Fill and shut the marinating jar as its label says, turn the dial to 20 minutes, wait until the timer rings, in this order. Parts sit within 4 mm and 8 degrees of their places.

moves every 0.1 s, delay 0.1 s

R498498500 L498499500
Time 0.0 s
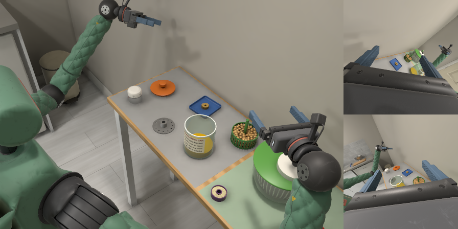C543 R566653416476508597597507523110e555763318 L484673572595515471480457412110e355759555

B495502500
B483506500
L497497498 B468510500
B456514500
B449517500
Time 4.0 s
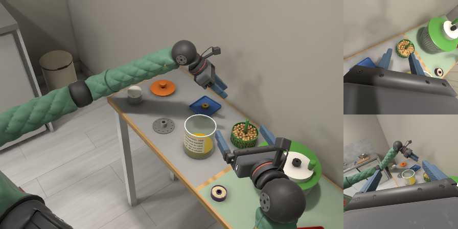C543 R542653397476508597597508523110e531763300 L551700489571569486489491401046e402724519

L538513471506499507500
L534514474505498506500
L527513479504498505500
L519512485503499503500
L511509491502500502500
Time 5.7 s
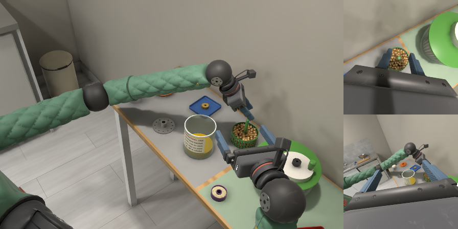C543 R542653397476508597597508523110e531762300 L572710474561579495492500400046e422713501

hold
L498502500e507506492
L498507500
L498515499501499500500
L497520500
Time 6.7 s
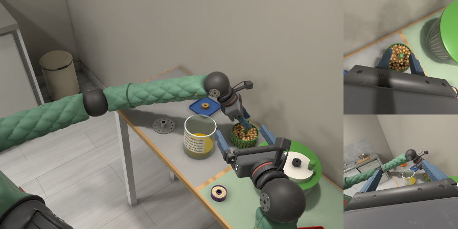C543 R542653397476508597597508523110e531762300 L571722474561579496493501400046e421721502

hold
L499498499500500500460
L499498499500500500460
L498498499500500500460
L498498500500500500477
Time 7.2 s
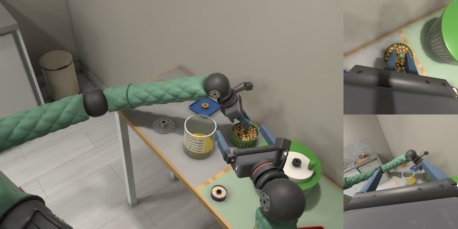C543 R542653397476508597597508523110e531762300 L571723474561579496493500400013e421721502

hold
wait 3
L498491500
L498482499
L496466498
L493453498
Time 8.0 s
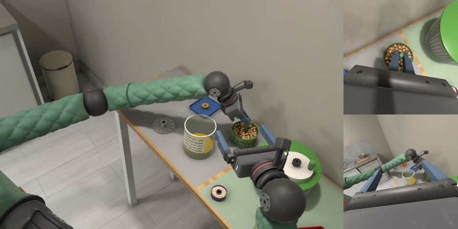C543 R542653397476508597597508523110e531762300 L571721474561579496493500400011e421720502

L487443498500498499500e506474497
L480442496500497499500
L469448493500495499500
L460457491500494500500
L451470489500492500500
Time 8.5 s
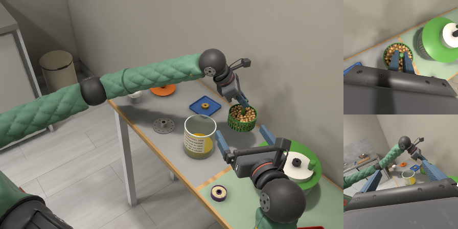C543 R542653397476508597597508524110e532762300 L563696472561579499497500400011e420707505

L446479488500491500500
L444488487499491499500e481510518
L446493487499492500500
L453499489500493500500
L463501492500494500500
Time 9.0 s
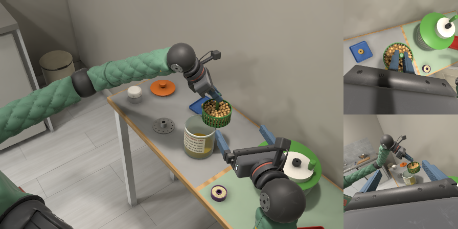C543 R542653397476508597597507523110e531762300 L537686467561579507512500401011e409707516

L477504494500496500500
L486504497
L494503498
hold
hold
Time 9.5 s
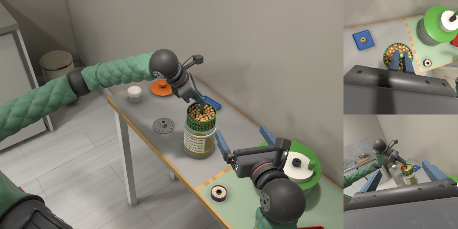C543 R542653397476508597597508523110e531762300 L526688464561579511518500402011e404709519

hold
L497502500
L497507500499499499500
L498511500
L498512500500500500500
L498517499
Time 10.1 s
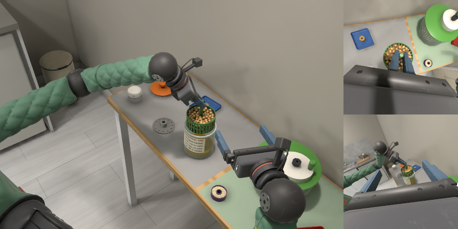C543 R542653397476508597597508523110e531762300 L526692464561578511519499402011e403712520

L498524500
L499531500
L498534500e496527499
L498537500e496529498
L498536500
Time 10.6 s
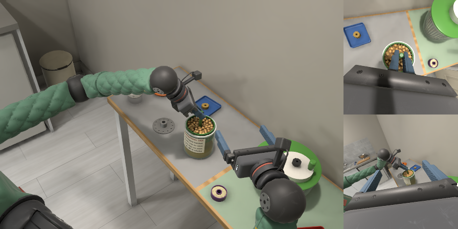C543 R542653397476508597597507523110e531762300 L526706464561579511518499402011e401721521

L498529500
L498523500
L498515500
L498508500
hold
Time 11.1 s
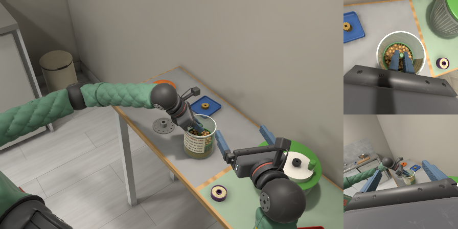C543 R542653397476508597597508523110e531762300 L526721464561579511518499402011e397730521

hold
hold
L499499501500500500519
hold
hold
hold
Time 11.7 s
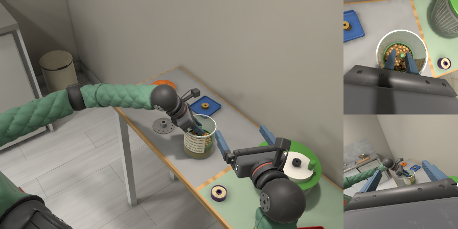C543 R542653397476508597597507523110e531762300 L526722464561579511518499402030e397731521

L499495499
L498489498
L498477498
L499464498
L502459490500503502540
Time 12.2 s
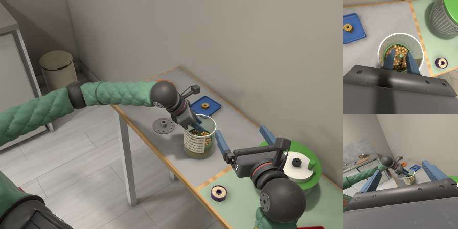C543 R542653397476508597597508523110e531762300 L526716464561579511518499402030e398728521

L505461475499507505540
L509476459499511508540
L511495450499513510533e536489470
L512513449500514511500e533499469
L511521450500515511500e532504467
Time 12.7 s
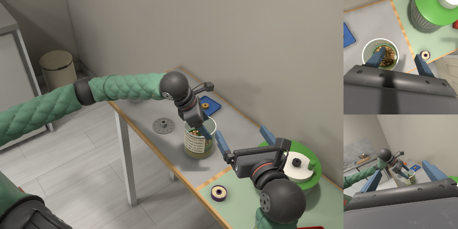C543 R542653397476508597597508523110e531763300 L531706447551586501503500400080e410716513

L511525450501515511500e528493471
L510527450501514511500e525484474
L509526453502513510500e525488472
L509527456502512509500e523489472
L508525464502510507500e520484476
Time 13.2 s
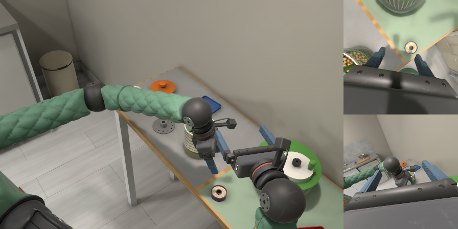C543 R542653397476508597597507523110e531762300 L537720422533594492477500403080e424712500

L505521474501508505500e515490481
L502518483501505503500e511505484
L501511490500503502500e508506488
L499508496e505507492
hold
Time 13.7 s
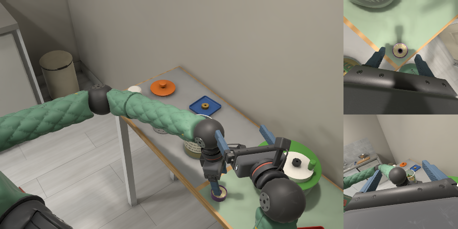C543 R542653397476508597597507523110e531762300 L540730411524597491467500405080e430709492

hold
hold
hold
L500502499
L500507498
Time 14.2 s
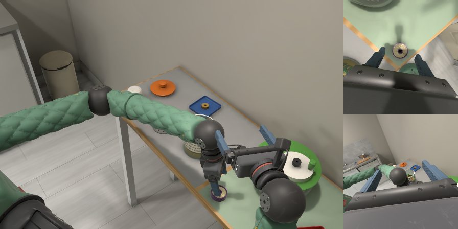C543 R542653397476508597597507523110e531762300 L540730411524597491467500406080e430709492

L501516498
L501521498
L500523499
L499519499501501499500
L499513500
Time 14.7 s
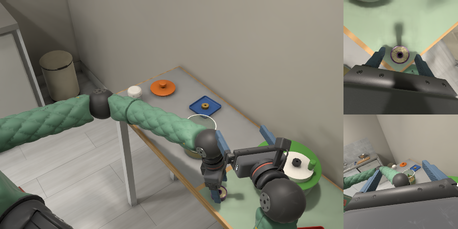C543 R542653397476508597597508523110e531762300 L541741411525597491467500406080e430714491

L499508500500500500500
hold
hold
hold
L498498499500500500468
hold
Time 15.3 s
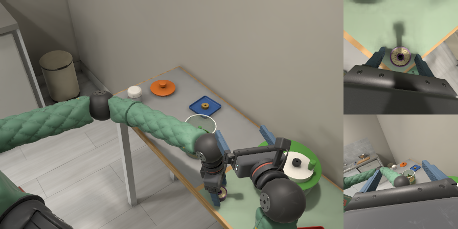C543 R542653397476508597597507523110e531762300 L541744411524597491467500406080e429716492

hold
hold
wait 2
L499498500500500499494
hold
hold
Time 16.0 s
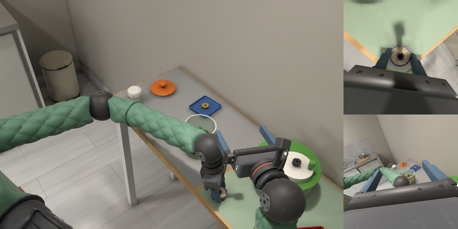C543 R542653397476508597597508523110e531762300 L541744411525597491467500406053e429716492

L499492500
L499484500
L498470501
L497459504500499500500
L495450511500497500500e504477498
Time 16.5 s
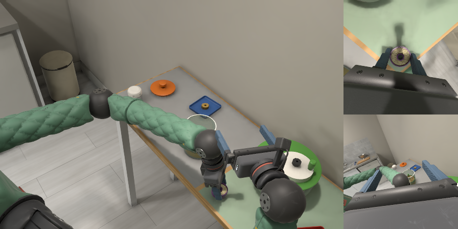C543 R542653397476508597597508523110e531762300 L541738411525596491467500406053e430712492

L494447518500494500500e500476502
Re499505501 L491451528500492500500e493467510
L489458536500490500500e487459517
L486468545500488500500
L485476549500486500500
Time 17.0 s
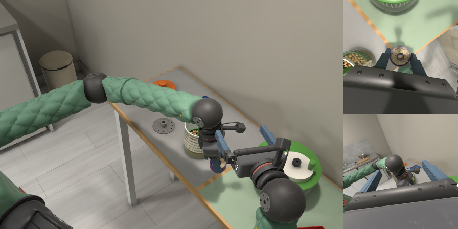C543 R542653397476508597597508524110e531762300 L538714422526596494478500402053e426696498

L484486554500485500500
L484492554500485501500
L484495552500485501500
L485496549501486500500
L488499540501488500500
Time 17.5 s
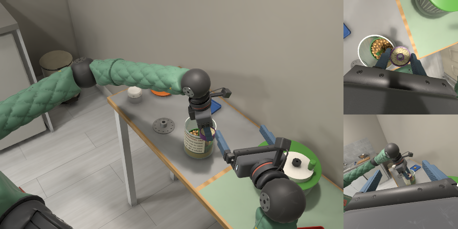C543 R542653397476508597597508523110e531762300 L530707449526597501504500400053e413691512

L490501532501491500500
L493503519500495500500
L495503511500497500500
L497502504
hold
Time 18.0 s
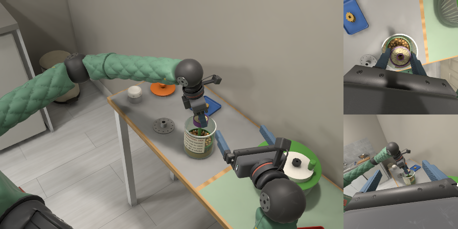C543 R542653397476508597597508523110e531762300 L526709464525597505518500402053e405692518

hold
hold
L499503499
L499507499500499499500
L498511499
L498512499
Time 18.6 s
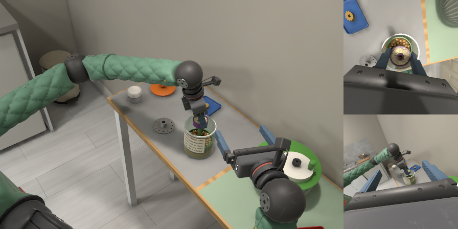C543 R542653397476508597597508523110e531762300 L526711464526597505519500402053e405693519

L498513500
L499514500
L499520500
L498526500e503522499
L498526500
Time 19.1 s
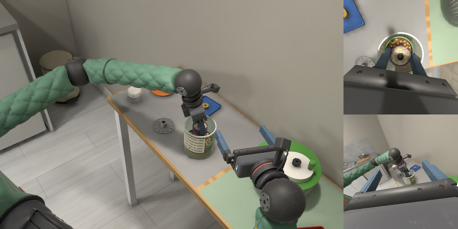C543 R542653397476508597597507523110e531762300 L526719464526596505519500402053e404697519

L498521500
L499513499
L499508499
L499502500
hold
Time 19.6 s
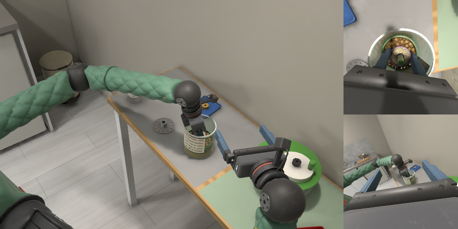C543 R542653397476508597597507523110e531762300 L526729464526596505519500402053e404704520

L498499500
hold
L499499500500500500510
L499499500500500500507
hold
hold
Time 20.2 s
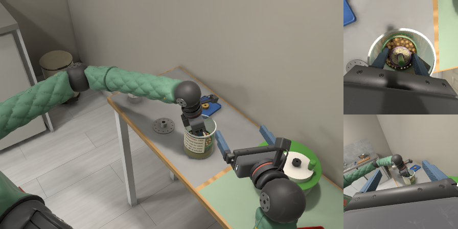C543 R542653397476508597597508523110e531762300 L526730464525597505519500402063e404704520

L498497499
L498492499
L499484500
L499470500
L498459500
